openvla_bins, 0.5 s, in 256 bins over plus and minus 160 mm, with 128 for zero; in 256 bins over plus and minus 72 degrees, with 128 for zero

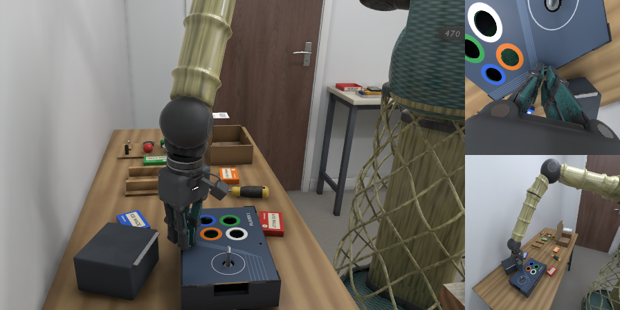R -96 154 706, -9 90 42, -66 27 -70, 8. Base. Camera 495, 3 -92 -38

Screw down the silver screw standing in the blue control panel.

132 127 130 126 159 141 0 128 128 128
